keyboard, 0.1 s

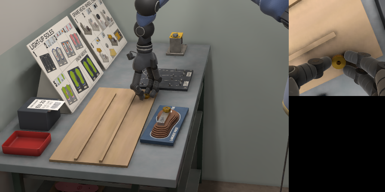R -15 759 1729, 0 100 0, 68 0 74, 22, tips 0 -21 174, 15 23 177, -15 23 177. Camera 789, -1 41 91, 100 3 0

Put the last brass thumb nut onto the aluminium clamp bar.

> r1 x6
